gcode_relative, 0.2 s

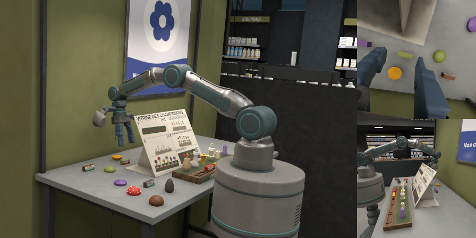R 715 -85 109, -21 9 -97, 14 99 6, 66. Base. Camera -337 1403 569, 44 -88 -17, -89 -46 7

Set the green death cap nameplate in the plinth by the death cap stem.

G91 G1 X0.1 Y-0.1 Z-32.9
